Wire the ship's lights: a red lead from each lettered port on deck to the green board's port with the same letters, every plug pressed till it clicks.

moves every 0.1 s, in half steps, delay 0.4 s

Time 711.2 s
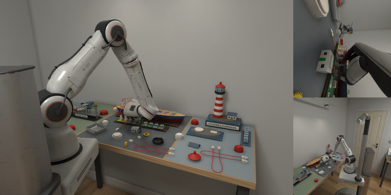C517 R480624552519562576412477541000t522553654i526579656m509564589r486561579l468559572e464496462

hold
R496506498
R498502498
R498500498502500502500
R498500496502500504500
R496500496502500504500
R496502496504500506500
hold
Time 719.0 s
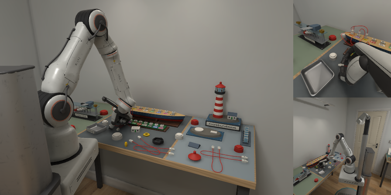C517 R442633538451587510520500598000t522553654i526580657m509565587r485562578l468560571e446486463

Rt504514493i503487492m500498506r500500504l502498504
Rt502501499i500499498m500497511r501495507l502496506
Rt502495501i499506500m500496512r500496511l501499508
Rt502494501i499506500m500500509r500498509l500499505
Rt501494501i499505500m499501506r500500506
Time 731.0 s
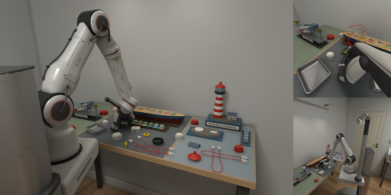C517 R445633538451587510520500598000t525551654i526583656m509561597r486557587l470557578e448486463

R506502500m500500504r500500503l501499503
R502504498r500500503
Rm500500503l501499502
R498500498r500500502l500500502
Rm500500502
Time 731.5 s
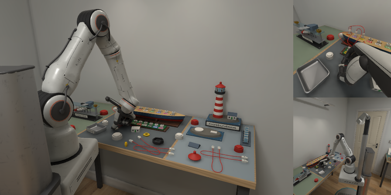C517 R446632538451587510520500598001t525551654i526583656m509562597r486558586l469557578e448486462

Rt499500500
Rr500499501
Rt499502499i500498499
Rt500504498i501496498m500500496r500501497l501500497
Rt500505498i501495498r500500496
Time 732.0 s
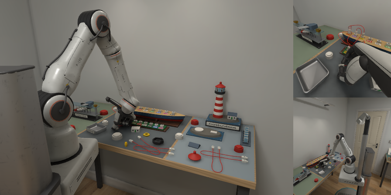C517 R447633538451587510520500598001t525551654i526584657m509562601r486558590l470556582e448487462

Rt500506498m500500496r500500496l501501497
Rt500505498m500500496r499501496l501501497
Rt500505498i500496498m500500496r499501496l501501497
Rt500506498m500500496r500501496l500501497
Rm500500496r500501496l500501497
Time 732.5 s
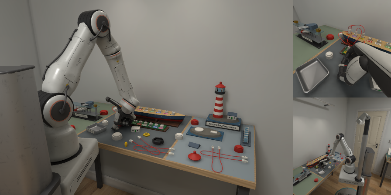C517 R447633538451587510520500598000t525551654i526582656m509562598r486558588l470556580e448487462

Rm500501496l500501497
hold
Ri501495498m500502498r499502498l500501499
hold
hold
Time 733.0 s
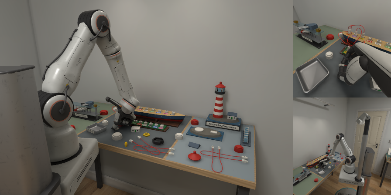C517 R447633537451587510520500598000t525552654i526582656m509562592r486559582l469558575e448487462

Rt500505498i501496499m500500501r500501500
Rt500502499i500499500m500498506r500499505l502497503
Rt499498500i499502501m500497511r500498506l501497508
Rt499496500i499503500m500500509r500498507l501497510
Rt499496500i499503500m500500506
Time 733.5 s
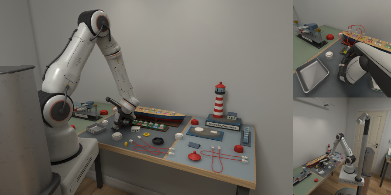C517 R447633537451587510520500598000t525552654i526582656m509564589r485560580l469560573e448487462

Rt500496500i500502500r500500503l501499504
Rm499500503r500500503
Rt500498501i500499500m499500503r500500503
Rm500500503r500500503l500500501
Rt499499501i500499500m500500503
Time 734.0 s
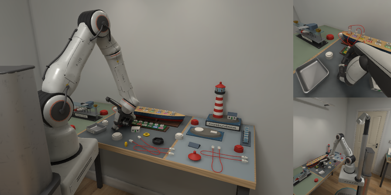C517 R447633538451587510520500598004t525549654i525585656m509562600r486558588l470556582e448487462

Rr500499502
hold
hold
hold
R500498498t499500501
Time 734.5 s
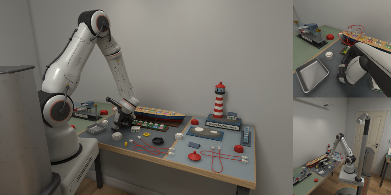C517 R447633538451587510520500598005t525547654i525586657m509561604r486558592l470555585e448487462

R502494498
R506496498
R510498497
R508500497t501501499
R502502498
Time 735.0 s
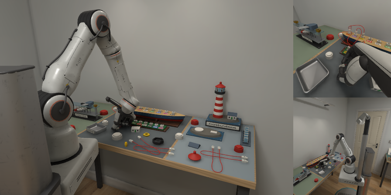C517 R447633537451587510520500598005t524547655i525586657m509562605r486557593l470555585e448486462

hold
hold
R500500500
hold
Rt499500500
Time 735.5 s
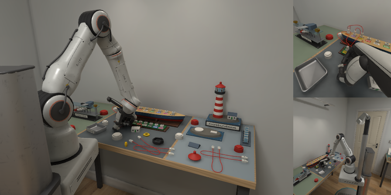C517 R448633537451587510520500598005t525548654i525586657m509562605r486557593l470555585e449487462

hold
Rt499503500i500497500
Rt499504500i500495500
Rt499500500i500498500
Rt500502499i500498498m500500499l501500499
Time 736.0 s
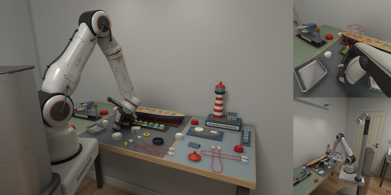C517 R448633537451587510520500598005t525548654i525586657m509562605r486557593l470555585e449487462

Rt500505498i501495497m500500496r500501497l501501497
Rt500507498i501494497m500500495r500500496l501501496
Rm500500495r500500496l501501496
Rm500500495r500500496l501501496
Rm500500496r500500496l501501497
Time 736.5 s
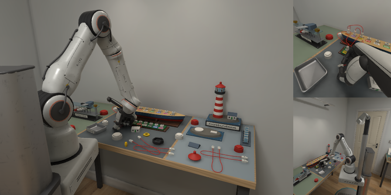C517 R448633537451587510520500598003t525549654i525584656m509561604r486557593l470555584e449487462

Rm500500496r500501496l500501497
Ri501495499m500500496r500501496l500500497
Rm500500496r500501496l500501497
Rm500501496r500501496l500501497
hold
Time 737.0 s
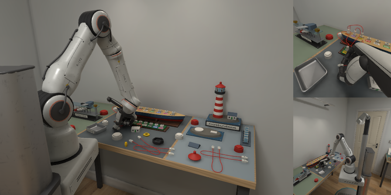C517 R448633537451587510520500598000t525550655i526582655m509562596r486557586l470557578e449487462

Rt500506497m500502498r499502498l500501498
hold
hold
hold
R498498498
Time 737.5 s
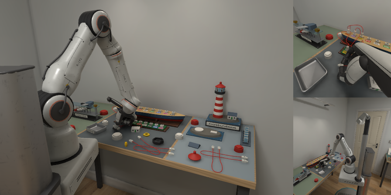C517 R448633537451587510520500598000t525550655i526581656m509563590r486559581l469558574e449487462

hold
Rt500505498m500500499r500501499
Rt500503499i500498500
Rm500499502r500500501l501499502
Rm500499504r500499503
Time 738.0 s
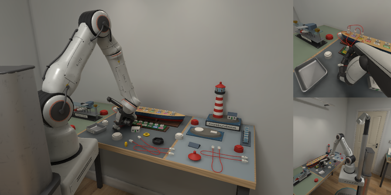C517 R448633537451587510520500598000t524551654i526581656m509564590r486560580l469559573e449487462

Rm500499504r500499503l501499503
Rm500500503r500499502
hold
R500498500
R500492498
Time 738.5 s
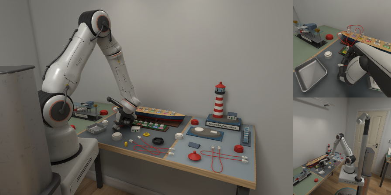C517 R448633537451587510520500598000t524551655i526581657m509563592r486560582l469558574e449487462

R500482498
R500468498
R500460498
R498470498r500500501
Rt501504498i501496498r499500500
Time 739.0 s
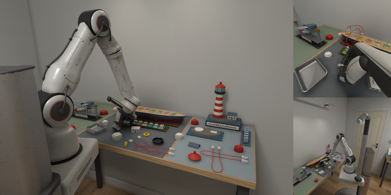C517 R448632537451587510520500598000t524550655i526581657m509563594r486559584l469558576e449486462

Ri500497499m500500499r500501499
Rt500503499r500500499
Rm500500501
R500496500r500500501
R502478500504500498500
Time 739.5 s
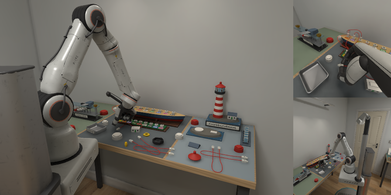C517 R448626537451587510520500598000t524551655i526581656m509563594r486559584l469558576e445482457

R502458502506500496500
R507438508510498495500
R515424517514496495500t501504498
R528414530516494499500t501505498i501497498m500500499r499500499
R537412543514490503500i501496498m500500498r499501498l500500499
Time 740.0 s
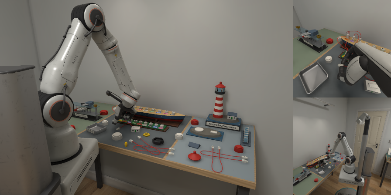C517 R449623538452587512520498598000t524550655i526581657m509563595r486559584l469558576e445482456

R549418558512482505500t501506498m500501497r500501497l500501498
R555432568509476507500t500506497i500495498m500501497r500501497l500501497
R560454574503470508500t501507497i501495498m500501497r500501497
R556474572496468506500
R551494564494472500500
